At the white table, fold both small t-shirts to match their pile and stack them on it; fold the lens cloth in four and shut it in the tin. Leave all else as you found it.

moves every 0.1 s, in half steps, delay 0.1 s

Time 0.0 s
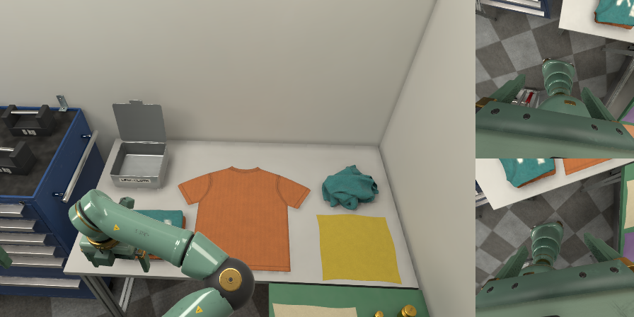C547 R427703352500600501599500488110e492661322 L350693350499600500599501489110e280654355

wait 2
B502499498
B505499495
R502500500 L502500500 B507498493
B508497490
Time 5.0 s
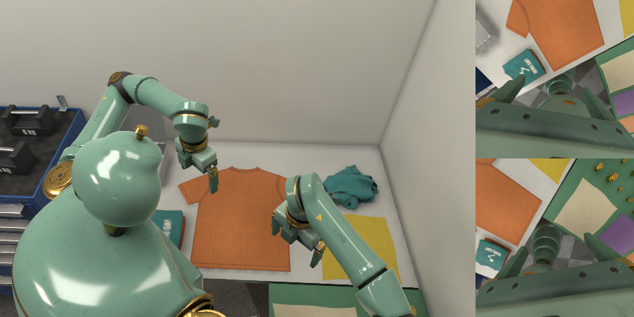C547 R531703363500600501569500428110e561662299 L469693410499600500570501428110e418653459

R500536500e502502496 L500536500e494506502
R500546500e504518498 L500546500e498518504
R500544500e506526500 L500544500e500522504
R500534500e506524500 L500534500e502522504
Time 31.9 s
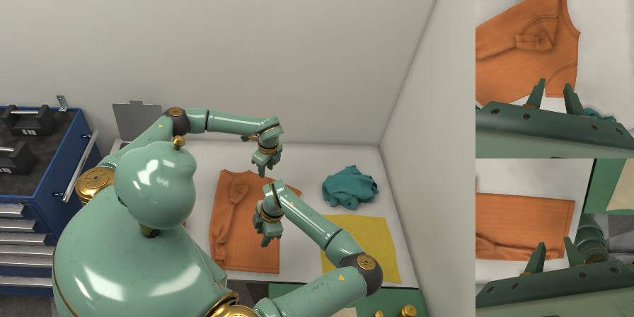C547 R515754399485599498528502404037e563691340 L521749464500600507571495570037e450685458

R507502490502468496500 L516502495506536500497
R509502490502470496500 L516504495506536500497
R506502492502470498500 L516504493508536502500
R507504490502470498500 L516502493508536502500
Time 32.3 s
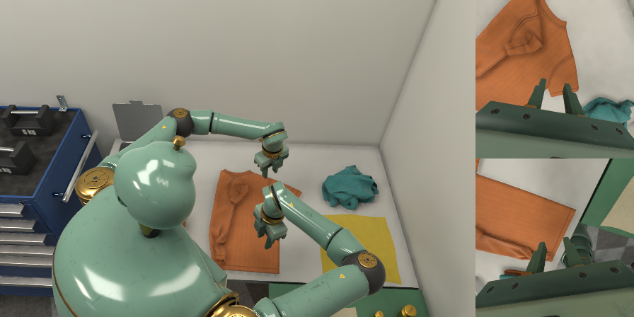C547 R517755397489599497550503414034e564689340 L525750463501599512588493547034e454684456

R507504490504468498500 L516504495506536500500
R506504492504468496497 L516504497506536500500
R506504492502470496500 L516506495508536502500
R506504492502470496500 L518506495508536502500
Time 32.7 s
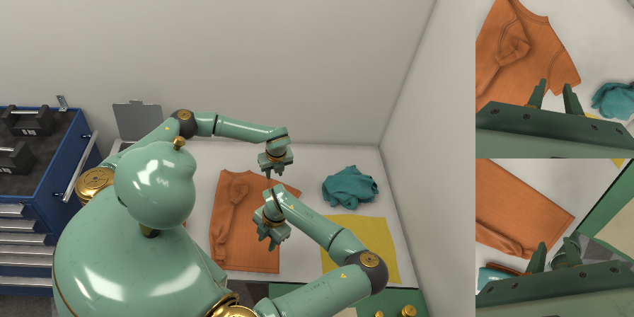C547 R518756395492600497570504428031e564687339 L529752462503599517597493521034e456684454

R509506490502470498500 L518508495506534500497
R509506490502470498500 L518508495506536500500
R507506490502468496497 L518510495506536502500
R506508492502468496500 L518510495508536502500
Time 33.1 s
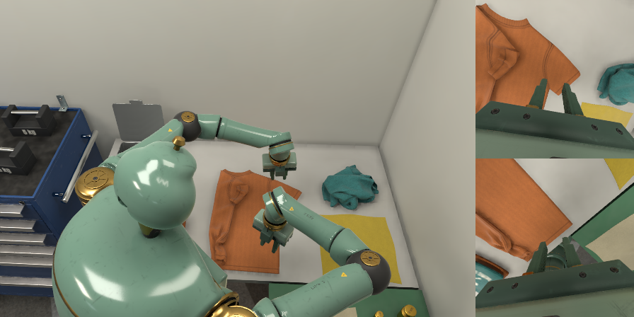C547 R520757394494600497584503446028e565685339 L533754462507598520600494494031e459685452

R506510492504470498500 L518512495508536500500
R508512492504470498500 L520516493506536500500
R508512492502468496500e502504494 L522518495506536500497
R507516490502468496500e502506496 L522522495506536502497
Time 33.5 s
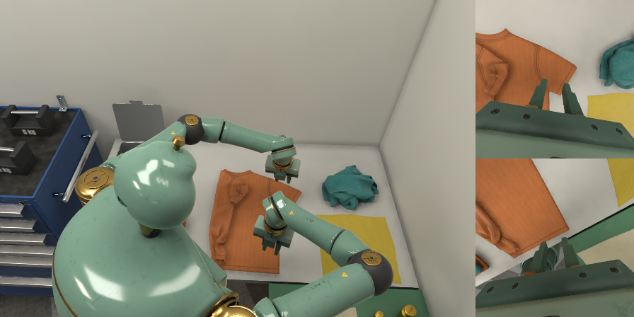C547 R522760392497600499595502468028e565685337 L538757461512597523594496467031e461687450

R507524490502470498497 L524530493506536502500
R506538492502472498500 L528546496506530500500
R506550494502478498500 L530558498506524500500
R502560496502488498500 L522566503504514500500
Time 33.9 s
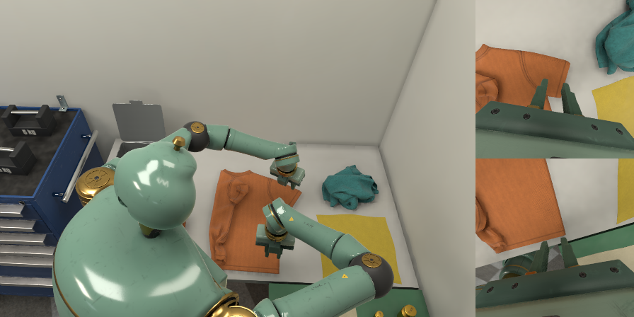C547 R523767390499600499599501489025e566688337 L543765460516596523584500445028e466693445

R500564498 L513564511
R498552500 L505550512
R498534500 L501534510
R500516498 L502516506
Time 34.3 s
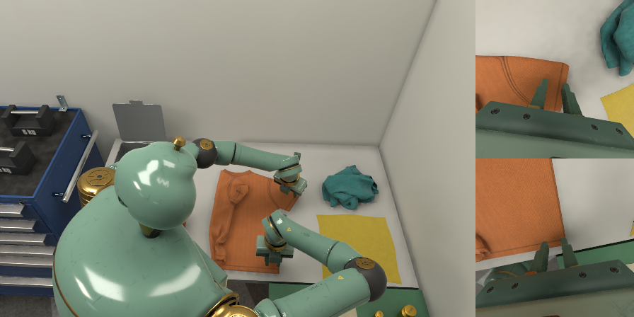C547 R524779390500600500600500493025e564694338 L546777462517596524581500441028e470702439

hold
R500500500
hold
hold
hold
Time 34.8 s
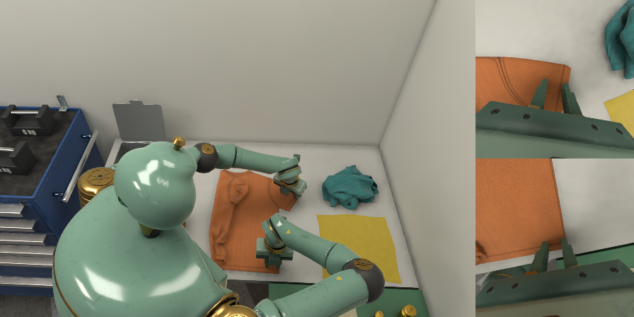C547 R524780390500600500600500493025e564695338 L547779463517596524581500442028e470702438

R500500498 L500500498
R502504496 L504504496
R504506492 L508506494
R504506492 L508506494
R502506494 L506506494
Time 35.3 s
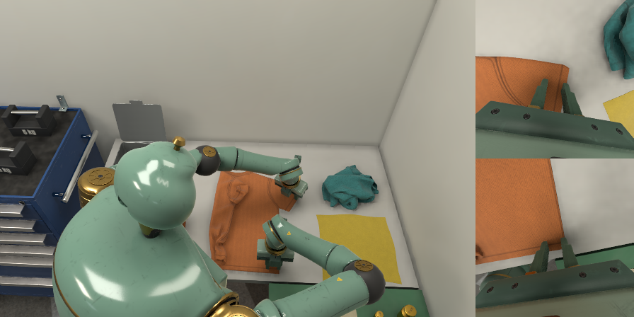C547 R525781389500600500600500493025e564696337 L548780462517596524581500442028e472704435

R500506498 L502506498
R500504500 L500504500
R500504500 L500504500
R500506500
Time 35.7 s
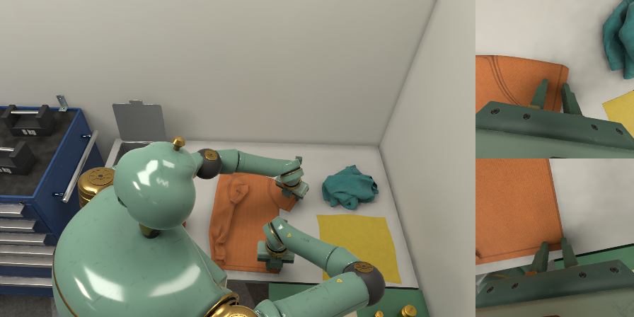C547 R525783389500600500600500493025e564696337 L549781462517596524581500442028e473704433

R500506500 L500504500
R500506500
hold
L500506500
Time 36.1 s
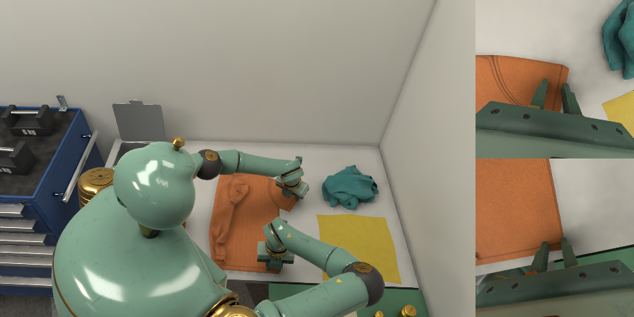C547 R525783389500600500600500493025e564697337 L549781462517595524581500442028e473705433

hold
hold
hold
R500504500500500500496 L498504500500500500496
R498504500 L496504502
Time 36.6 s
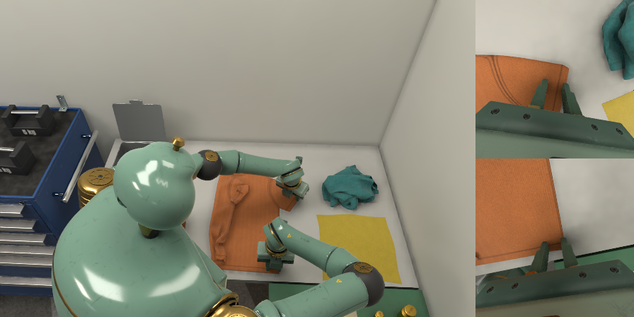C547 R525783389500600500600500493025e564697337 L549781462518595524581500442026e473705433

R496504500500500500492 L496506504500500502494
hold
R496506500500500500497 L496504502500500500496
L494506502
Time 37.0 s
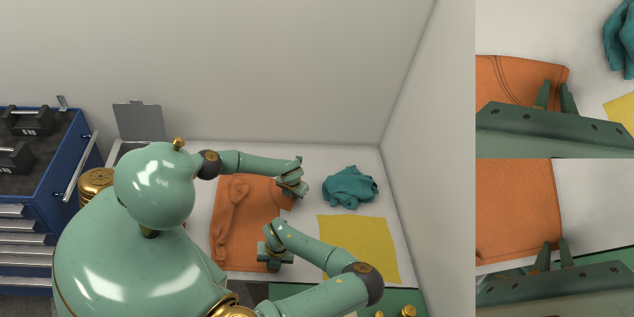C547 R524783389500600500600500493014e564697337 L549781462517595524581500441016e472704434

R496504500500500500496 L494506504500500500496
R496504500 L494506504
R496504500500500500497 L494506504500500502497
R496506500 L494504504
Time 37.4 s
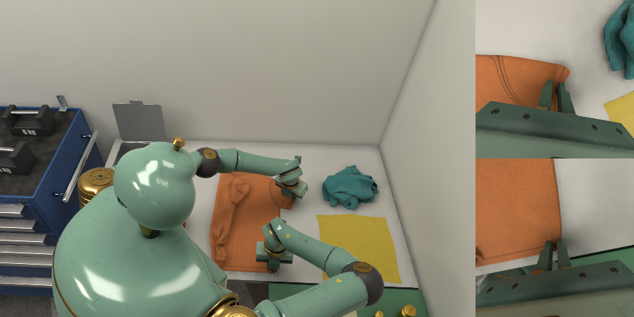C547 R523783389500600501600500493005e564697337 L548781462518595524581500441008e472704435

R496506498498500500497 L494506504500498502497
R494504498 L494506504
L494506504500500500500
R496506500500500500500 L494504504
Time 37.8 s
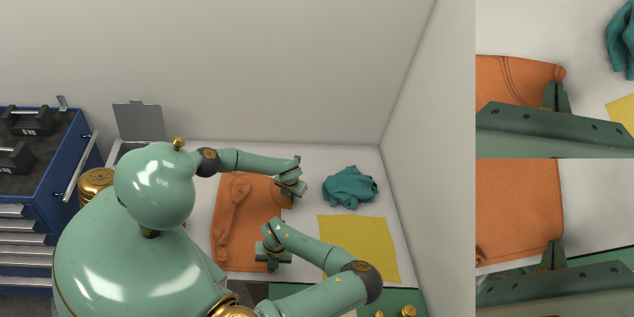C547 R523783389500600500600500493002e564697338 L547781463517595524581500442004e471704436

R496506500 L494506504
R496504500 L496506502
hold
hold
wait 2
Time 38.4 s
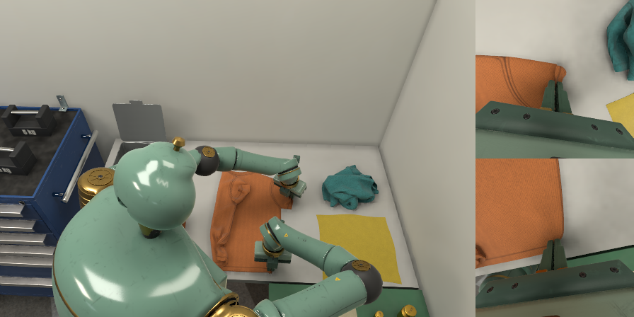C547 R522783389500600500600500493002e564697338 L547781463518595524581500442004e471704436

hold
L496504502
R498504498500500498500 L494498502498496500500
R496500498500500496500 L492490502496492496500
R494496498498500494500 L488478501496490494500
R494494500498500492500 L482468501496486492500
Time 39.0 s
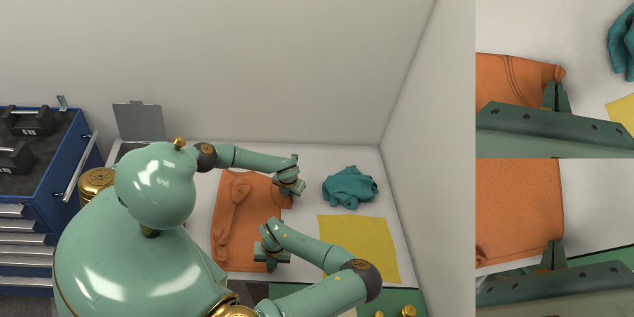C547 R522783389503600500600497493002e563696340 L545778463519595523584497445004e468702441

R494490500499500490500 L478464503495484490500
R492488500499500488500 L474462502495482490500
R490488499499500488500 L470462502495482490500
R490488499499500488500 L468466502495484490500
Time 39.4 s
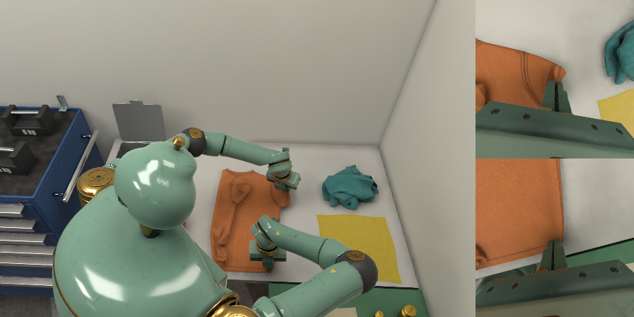C547 R520781389511599499599489493002e561694344 L540771464523595523590488457004e459695451

R490488499499500490500 L464470502493484490500
R490490499499500490500 L462472502493482490500
R490492499501500490500 L462474502495482490500
R488492501501500490500 L460478502494484492500
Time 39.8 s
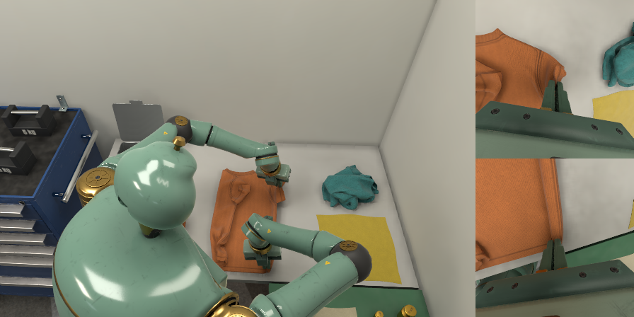C547 R518779389518598499598482493002e558692349 L532765464528593522593479469004e448692459

R488492499499500488500 L458482502494484492500
R486494501499500488500 L456486503495484490500
R486494501499500490500 L456490503495484490500
R488494499499500490500 L454494501492482492500
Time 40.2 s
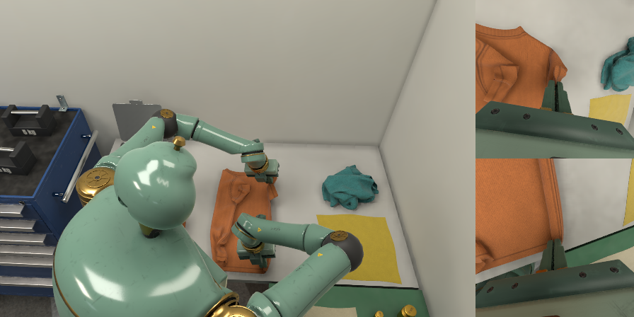C547 R515777390526596498596474493002e554690355 L522762465532592522594471482004e436690464

R488496499499500490500 L454498501492482492500
R486498499499500490500 L456500503495484490500
R486500501499500488500 L454504503495484490500
R488500501501500488500 L454508501495482490500
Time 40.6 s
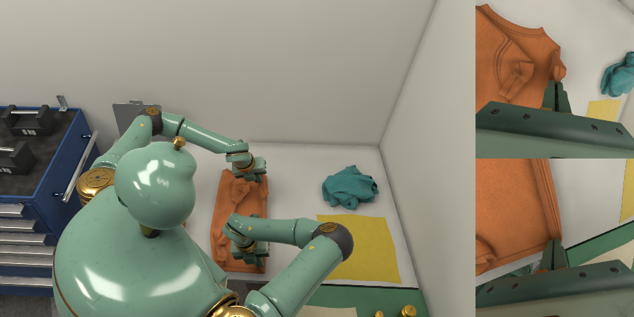C547 R513777390534594497594466493002e549689360 L512762465536591522593464495004e424692467

R488500501501500488500 L456514501495482490500
R488502499499500490500 L460516502495482490500
R490504499499500488500 L460522502495482490500
R490506499499500488500 L462524502495482490500
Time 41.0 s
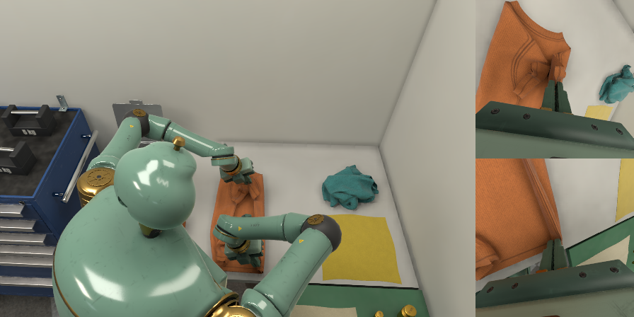C547 R510777390541591497591459493002e543689365 L503766466540588524590457509004e414695468

R490506499499500488500 L464528502495482490500
R490506499499498488500 L468532502495482490500
R492508500499500490500 L472534500495482490500
R494508502501500490500 L478530501495484490500
